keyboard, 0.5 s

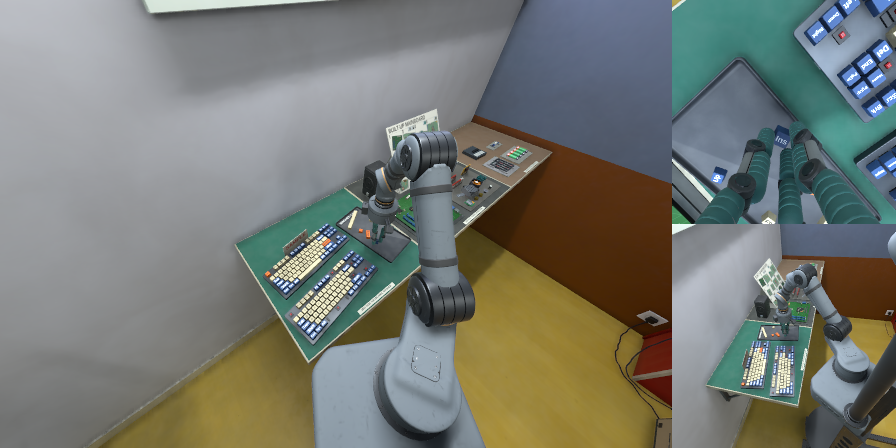R 162 721 568, 0 100 0, -65 0 -76, 19. Base. Camera 790, 0 74 67, 100 0 0

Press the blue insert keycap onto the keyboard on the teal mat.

> a34 r2 s28 e38 x4
